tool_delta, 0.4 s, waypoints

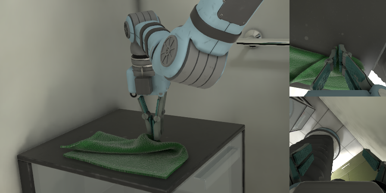R 573 458 848, 0 100 0, 98 0 21, 120. L 2 310 894, 5 100 9, 95 -2 -30, 4. Camera 1227, -2 25 97, 100 6 0

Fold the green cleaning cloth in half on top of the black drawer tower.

R500500500500500500500 L460512475489527488496
